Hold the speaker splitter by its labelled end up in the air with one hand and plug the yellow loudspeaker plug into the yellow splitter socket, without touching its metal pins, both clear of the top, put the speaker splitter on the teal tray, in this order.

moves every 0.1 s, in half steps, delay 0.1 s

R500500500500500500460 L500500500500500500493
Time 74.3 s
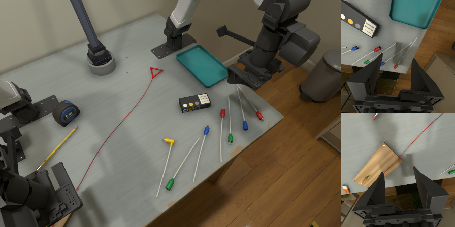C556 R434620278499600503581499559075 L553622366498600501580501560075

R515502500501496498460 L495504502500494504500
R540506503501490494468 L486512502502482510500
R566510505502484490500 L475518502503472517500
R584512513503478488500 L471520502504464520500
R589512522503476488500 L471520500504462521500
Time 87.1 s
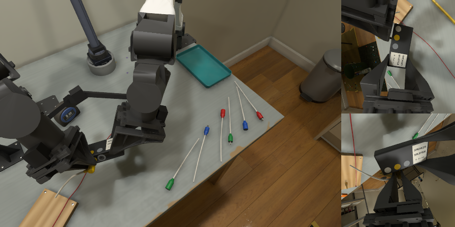C556 R459610290549579462587463534013 L467610301466583455483542589046

R441572627554480531500 L538352386432472509500
R430578646562478537500 L549324371421468511500
R416586668572476541500 L557292357409462512500
R403592693582474548500 L568262344398458513500
R392596708589472551500 L578236336388454516500
R392596708590472553500 L581230333385454517500
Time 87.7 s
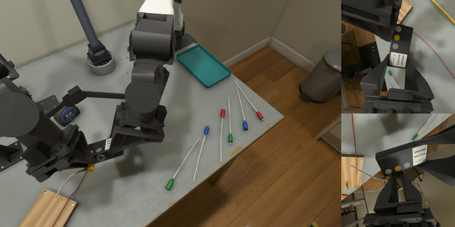C556 R458611292549580464586463534013 L467609300467582454482542589046

R395594705 L579236334388454516500
R409588683582476548500 L569264345399458514500
R422580660571478543500 L558298360411464513500
R437572636559482535500 L549328375423470510500
R450562611548484530500 L539358393437474509500
R463552587538488523500 L528388412448480508500
R477538562528492517500 L519416432463486505500
R487524538517496510500 L513442456474490504500
R494512519508498506500 L505466474485496504500
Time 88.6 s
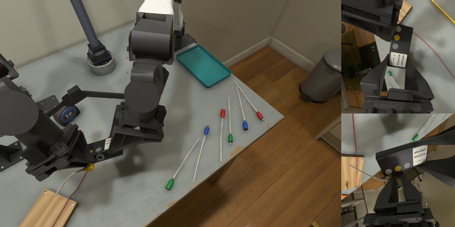C556 R458610291549578462586462534013 L467610301466583456484541590046

R495510515506500505500 L504470477487496505500
R495510515 L506470476
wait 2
R506492492496502498500 L497490501498500504500
R517476472488506492500 L491506520510506502500
R518474471486508492500 L489508524510506502500
R519474471 L493508521
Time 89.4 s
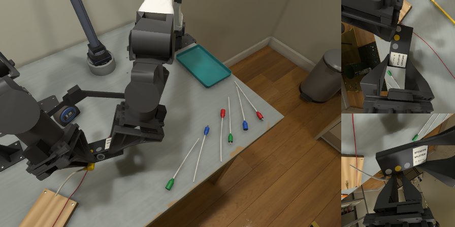C556 R458610291549578461586463534013 L466610302466584457485540590046

R518474471
L491510520
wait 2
R509486484494502495500 L496500509504502502500
R502496495498500499513 L498490499497500501500
R501498498500500500500 L496488498
R500500496
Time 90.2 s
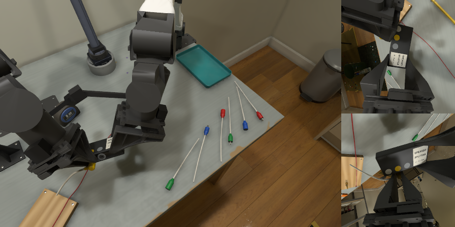C556 R459610291549578461586463534021 L467610302466584457485540590046

L496486498
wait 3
R492488499498502499500
R488474503498500499500 L498486499
R481456503 L506484507497502501500
R478444499 L516480518499504502500
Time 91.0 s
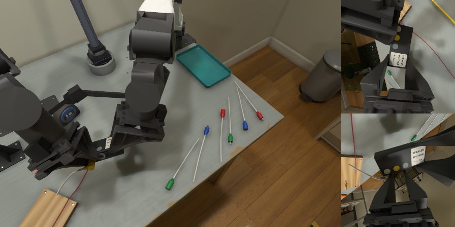C556 R458609291549578461586462534026 L467610302466584457485540590046

R483444488499500497500 L540476538500508500500
R490452478502500501500 L563472555501512498500
R495466476 L581470558498512495500
R497480481502498501500 L587470556493512490500
R498492490 L588476557493512486500
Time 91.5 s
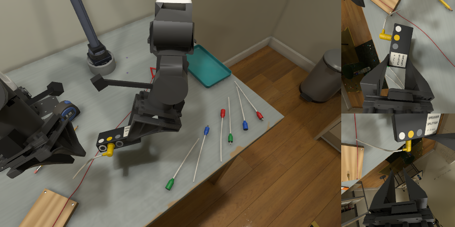C556 R455598288549578461586463534026 L479609311467586462492537592046

R499494493 L589480560494512484500
R501494494 L591484561495512482500
R501492494 L590484564497512483500
R501494494 L585484569496512485500
R501494494 L584484572497512483500
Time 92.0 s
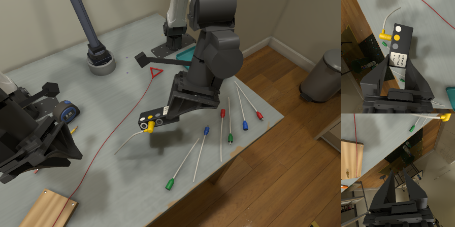C556 R454597286549578461586463534026 L501608324476590463507540592046

R501496494 L579484577498514484500
R501496494 L572484578498514484500
R500496496 L565486584500514485500
R500494496 L562486587502514486500
R501494494 L558486592502514486500
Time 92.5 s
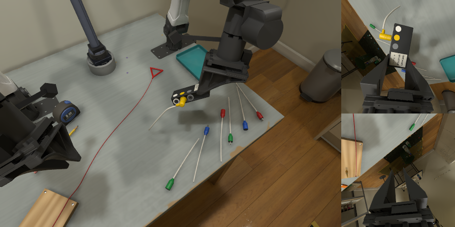C556 R454596285549578461586463534026 L521606342484593465522537590046

R501496494 L553488596502516486500
R501496494 L548490603504516486500
R501496494 L544494603505516489500
R502496495 L538500607506518492500
R502496495 L532508609511518494500
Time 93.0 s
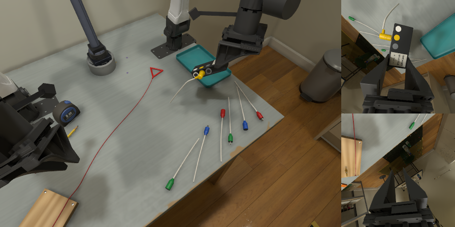C556 R454595284549578461586463534026 L535605365491595471538531587046

R501496494 L525526605519518502500
R501496494 L520544597524516511500
L516554577527512519500
R502498496 L512558556529508524500
L505560537531504525500
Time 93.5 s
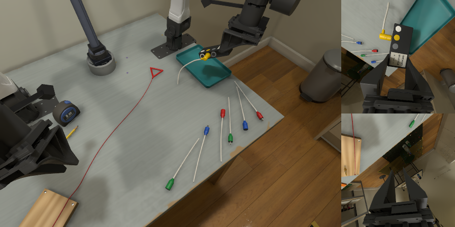C556 R455594283549578461586463534026 L542612388485598487549519585046

L500560529531502525500
L496560524530500526500
L492558523530498526500
L491546520527498523500
L490532517520500518500
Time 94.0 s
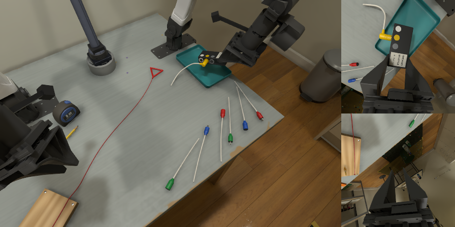C556 R455594282549578461586463534026 L543627394467594510548508587046

L492516514
hold
hold
L486504511507506508500
L483510514511510509500
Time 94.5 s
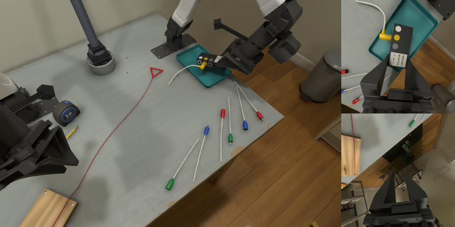C556 R455594282549578461586463534026 L543631395461591517548504588046

L481526518514512513500
L481536513515512515500
L483538510513508515500
L489530506511504509500
L490522507509502509500
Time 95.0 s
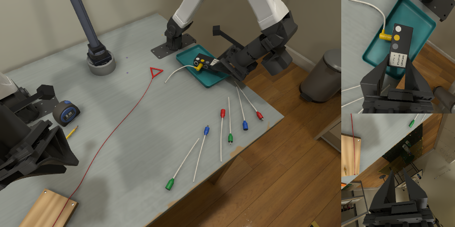C556 R455594282549578461586463534026 L540638397456586527554501584046

L492520507
L493514506506500505500
hold
hold
hold
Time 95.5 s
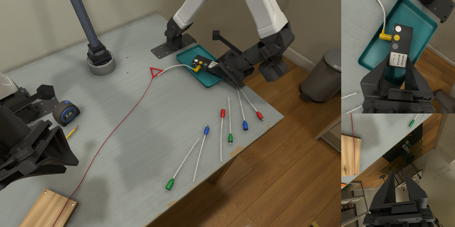C556 R455594282549578461586463534026 L539641398453583530554500584046

L499510502502502501519
hold
hold
hold
L500502500
L503486497497500497500
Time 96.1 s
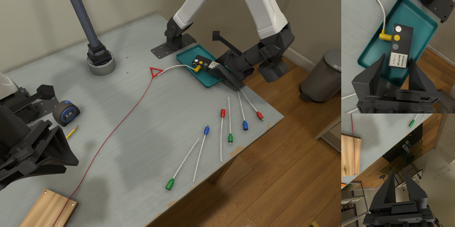C556 R455594282549578461586463534026 L539641398453583530554500584065

L511466494493500492500
L520448485483500484500
L526440477477500479500
L529440474474500475500
L533442475473500473500
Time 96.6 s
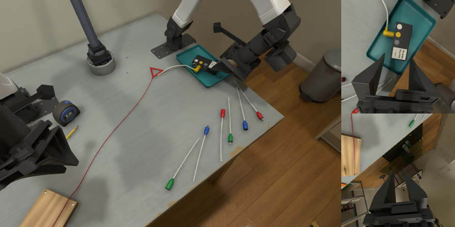C556 R455594282549578461586463534026 L542632395462590521554503584065

L532444477473500473500
L531446481475500473500
L526452485478500477500
L520462489482500481500
L512474492488500488500
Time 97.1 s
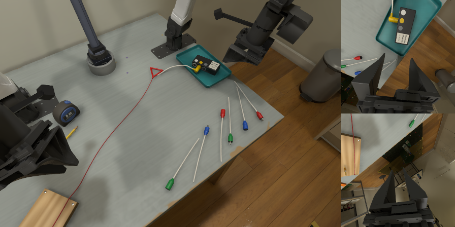C556 R455594282549578461586463534026 L549621391481598504555507583065

L507486494
hold
hold
hold
hold
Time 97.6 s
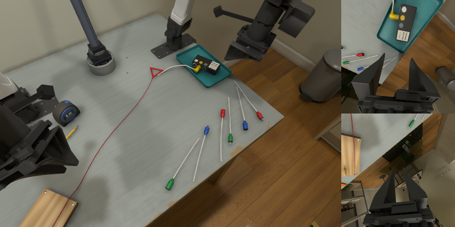C556 R455594282549578461586463534026 L549620390483599502555508583065

hold
hold
hold
hold
hold
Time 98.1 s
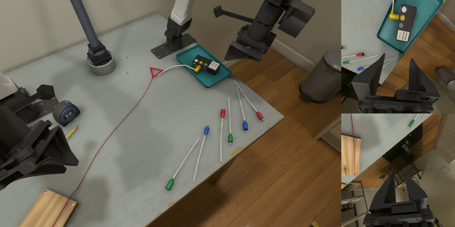C556 R455594282549578461586463534026 L549620390483599502555508583065

done
